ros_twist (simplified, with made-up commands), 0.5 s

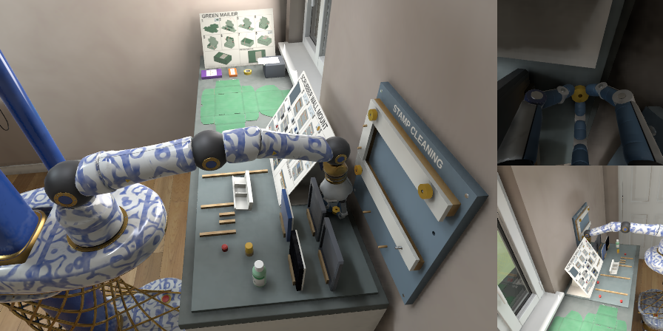R 753 56 30, 16 2 -99, 93 -35 14, 20, tips 0 -18 146, 16 9 146, -16 9 146. Base. Camera 460 -555 801, 3 74 -67, 100 -8 -4

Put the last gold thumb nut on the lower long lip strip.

twist: {linear: {x: -0.005, y: -0.014, z: 0.032}, angular: {x: 0.15, y: 0.01, z: -0.34}}
gripper: {position: 0.005}
thumb: {thumb_x: 0.000, thumb_y: 0.000, thumb_z: 0.000}
index: {index_x: 0.000, index_y: 0.000, index_z: 0.000}
middle: {middle_x: 0.000, middle_y: 0.000, middle_z: 0.000}
cmd_vel: {linear: {x: 0.000, y: 0.000}, angular: {z: 0.000}}
